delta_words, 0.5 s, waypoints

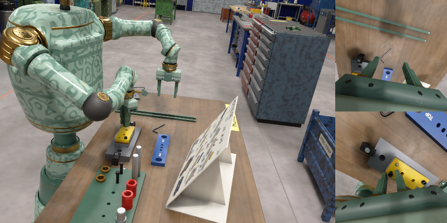R -135 585 1129, 0 100 0, 65 0 -76, 22. L 41 499 1290, 0 100 -1, 100 0 -10, 66. Base. Camera 663, 4 42 91, 100 -9 0

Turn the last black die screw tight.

R right 1 tipaway 0 close 22 L right 0
